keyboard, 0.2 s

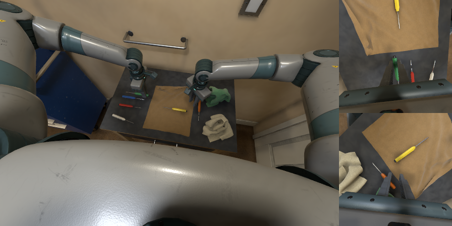R 139 647 362, 0 100 0, -57 0 82, 26. L -148 638 412, 0 100 0, -19 0 -98, 14. Base. Camera 1471, 0 91 41, 100 0 0

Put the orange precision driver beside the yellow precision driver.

R> d8 w4 q8 L> x14
